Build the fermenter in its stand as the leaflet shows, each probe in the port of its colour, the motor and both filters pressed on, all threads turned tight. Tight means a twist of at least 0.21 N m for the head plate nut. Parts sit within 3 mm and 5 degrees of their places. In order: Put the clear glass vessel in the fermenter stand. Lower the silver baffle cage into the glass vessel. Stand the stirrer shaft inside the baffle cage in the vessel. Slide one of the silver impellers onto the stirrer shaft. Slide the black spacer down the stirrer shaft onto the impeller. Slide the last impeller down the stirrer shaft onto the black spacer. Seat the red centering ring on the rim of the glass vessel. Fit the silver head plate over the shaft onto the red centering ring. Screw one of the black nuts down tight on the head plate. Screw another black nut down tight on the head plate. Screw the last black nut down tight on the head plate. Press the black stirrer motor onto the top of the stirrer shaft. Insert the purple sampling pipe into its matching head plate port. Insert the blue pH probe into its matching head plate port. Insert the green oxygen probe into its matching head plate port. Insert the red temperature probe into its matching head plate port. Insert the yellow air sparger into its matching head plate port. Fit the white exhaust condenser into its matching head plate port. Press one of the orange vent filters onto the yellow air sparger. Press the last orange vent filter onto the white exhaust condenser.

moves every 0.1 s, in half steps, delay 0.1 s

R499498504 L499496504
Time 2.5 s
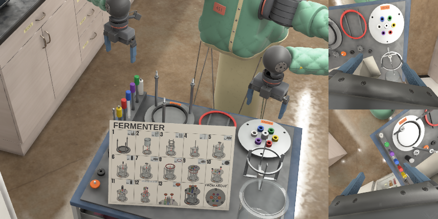C543 R460748591500600500581500441110e407720703 L589758528500600500581500441110e711720554

B501498505
B503492518
B506484534
B509477548
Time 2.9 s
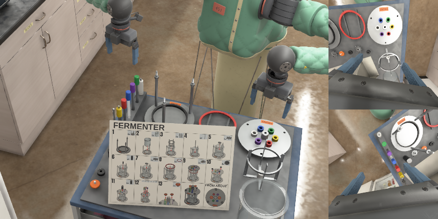C543 R462748587500600500583500445110e406720699 L594757528500600500583500445110e713720558

L497496503 B511473558
B513470565
B512470564
B511472561
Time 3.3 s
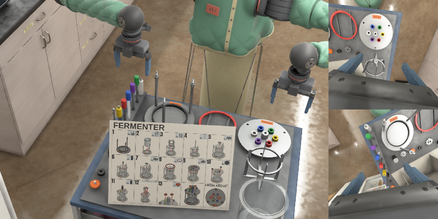C543 R476748565500600500593500463110e398720661 L616757534500600500593500463110e729720589

B510476553
B507483538
B504491521
hold
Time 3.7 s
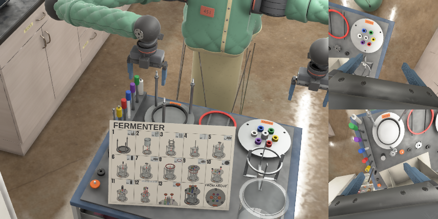C543 R486748554500600500596500474110e398720641 L629757540500600500596500474110e735720607

hold
hold
hold
hold
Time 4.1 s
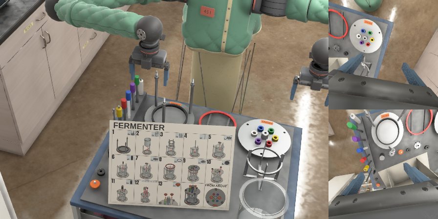C543 R488748554500600500597500474110e398720639 L631757540500600500597500474110e736720608

R488498485500510500493 L490500486500500500497
R478498464500524500476 L485504467500500500489
R466498439500538500500 L477508442
R457498420500548500473 L472512423500502500491
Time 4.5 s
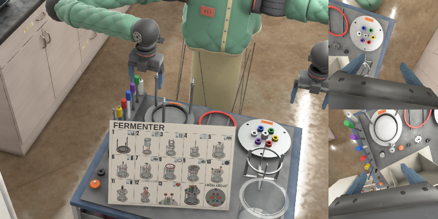C543 R483748546500600501591501458086e400720637 L627759532500600501597500474099e731720603

R450496410498554501500 L467514412e443490432
R449496408498558501485 L464514408498500499491e439490431
R451494414498556501500 L464512410498500499500e435490432
R455494421498552501491 L464512410498502501492e431496431
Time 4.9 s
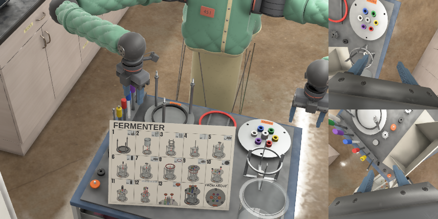C543 R472748525500600501566501425053e405719630 L620763512500600501596500473081e720717590

R462492433498544501500 L466512408e427496432
R470494450498534501497 L466514408498502501491
R479496468498522501500 L466514408
R487496481498514501500 L464512408498500499491
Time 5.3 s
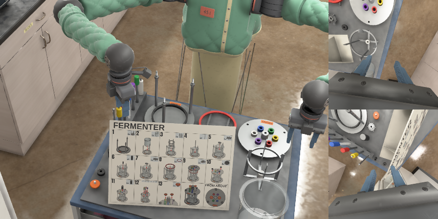C543 R466748514500600501545501411041e409718626 L613766494500600501596501472064e709717581

R492496492 L464512408e409506437
R496496499498502501500 L464514410498502501492e403506436
L466512408e397510438
L466512410498500501493e394516443
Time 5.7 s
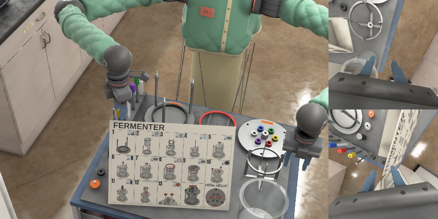C543 R464748511500600500541500409041e411718625 L605770473500600501596500471047e692717569

L468512415498500499500e391518446
L471510427498502499496e395516453
L476506440e403516459
L483504457e417516468
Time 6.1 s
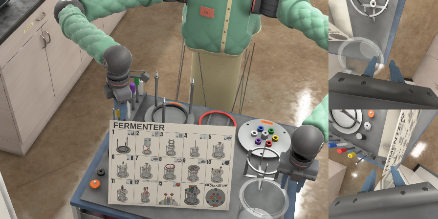C543 R464748511500600500541500409041e411718625 L598774453500600501596500470036e671719559

L489500472
L494498485
L498496492
L497496497
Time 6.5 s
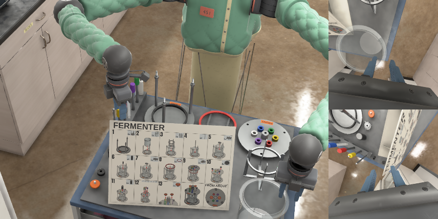C543 R464748512500600500541500409041e411717625 L596775448500600500596500470036e665720557

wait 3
R499496502
hold
hold
R501496504 L501494504
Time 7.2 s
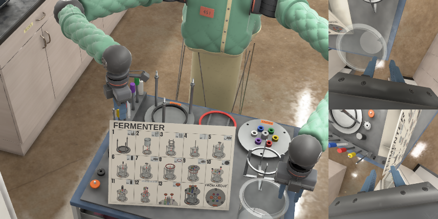C543 R464747511500600500541500409041e411717625 L596775448500600500596500470036e664720557

R502494506 L502492508
hold
hold
hold
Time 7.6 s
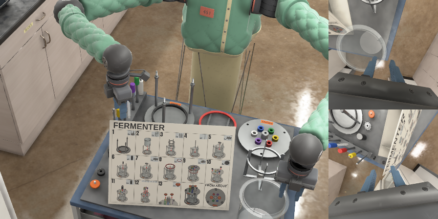C543 R465747512500600500541500409041e410717625 L596774448500600500596500470036e665719557

hold
L501512502
L501526502
L501538502
L501542502
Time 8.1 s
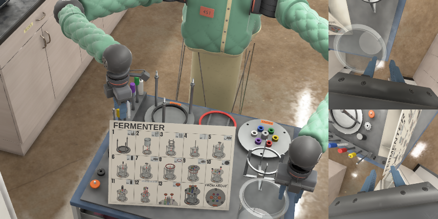C543 R464747512500600500541500409041e411717625 L596778448500600500596500470036e665722557

L501536504
L499524504
L499510504
hold
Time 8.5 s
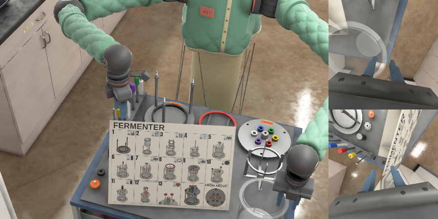C543 R465747512500600500541500409041e411717625 L596786448500600500596500470036e666726557

hold
L499496502500500500464
hold
hold
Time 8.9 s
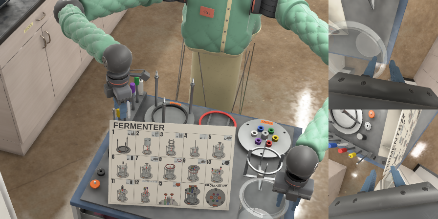C543 R465747512500600500541500409041e411717625 L596786448500600500596500470019e665726556

hold
hold
hold
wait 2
L499476504e466496490
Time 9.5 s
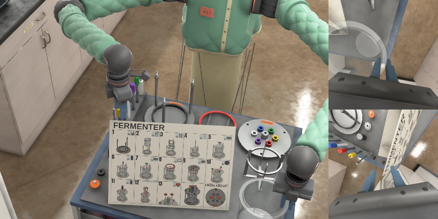C543 R465747512500600500541500409041e411717625 L596786448500600500596500470014e665726557

L497452505e467486492
L492416510e469476493
L487390522e477470498
L481386538e484466500
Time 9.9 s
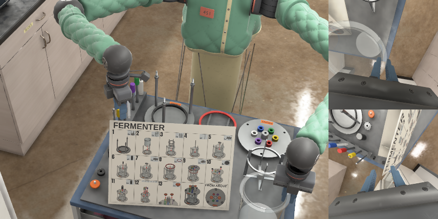C543 R465747511500600500541500409041e410717625 L596775449502600500595498470014e665721557

L473394548e486466502
L468396552e484468500
L466396552e482466501
L466398552e480464501
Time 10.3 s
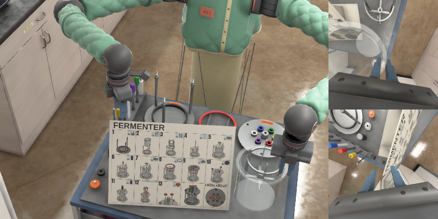C543 R465747512500600500541500409041e410717625 L590753459502600500595498470014e668711560

L468400554e482468503
L467398556e480468501
L469398556e475466500
L468398554e473468501
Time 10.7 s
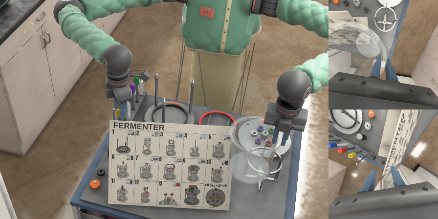C543 R465747512500600500541500409041e410717625 L584733470502600500595498470014e670701562

L465402557e473472501
L458428569e480478501
L449450583e486484502
L445472593e492494500
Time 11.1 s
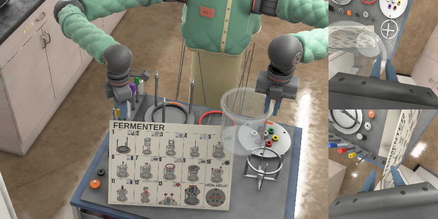C543 R465747512500600500541500409041e411717625 L576716484502600500595498470014e669692565

L444486595e491500496
L443494599e491502496
L441494600e486500495
L441494598e482500492
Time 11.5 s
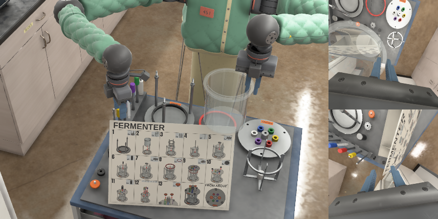C543 R464747512500600500541500409041e411717625 L565715505502600500596498470014e671689567

L442498596e479500491
L443508598e477504490
L445516597e474506488
R501496502 L444520595e472506487
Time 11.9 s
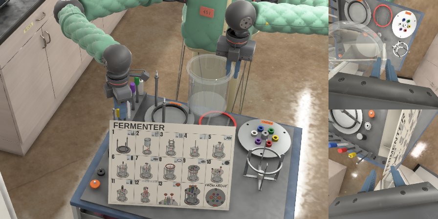C543 R464747512500600500541500409041e411717625 L551717528502600499596498470014e669687567

L444522595e467506486
L445524597e463506485
L446522595e463506485
L444522595e457504484
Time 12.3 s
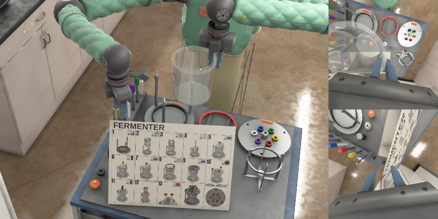C543 R464747512500600500541500409041e411717625 L541723546502600499596498471014e665686566

L444524595e452504483
L447534590e452510481
L455550580e453520479
L468574558e465536476
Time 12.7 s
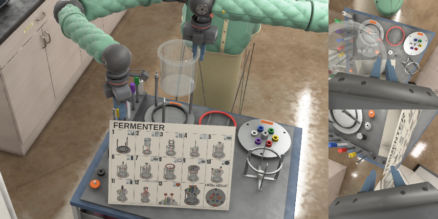C543 R464747512500600500541500409041e411717625 L530731566501600499596498471014e656684564

L482592536e477550475
L491602521e483560475
L496604516e485566475
L497598511e488560478
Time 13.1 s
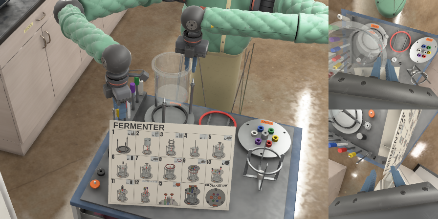C543 R464747512500600500541500409041e411717625 L526753573502600499596498471014e650691560

L498588509
L500570506
L501556504
L502536501
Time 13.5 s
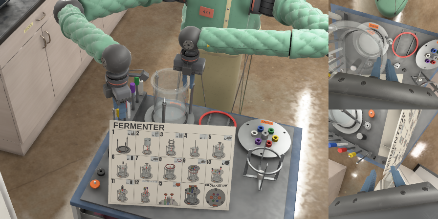C543 R464747512500600500541500409041e411717625 L525772574502600499596498471014e648701557

L502518501
L503504503
L501498504
hold
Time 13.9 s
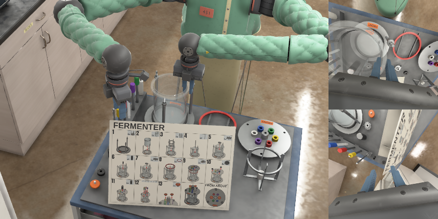C543 R464747512500600500541500409041e411717625 L525777574502600500596498470014e648705555

L501494502
L502494501502500506500
hold
hold
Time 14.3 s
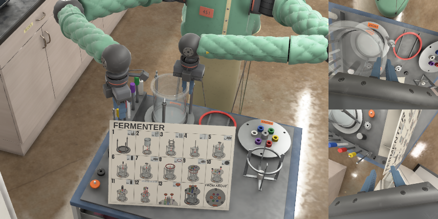C543 R464747512500600500541500409041e411717625 L525777574501600500596499470014e648706555

hold
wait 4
L502494501
hold
hold
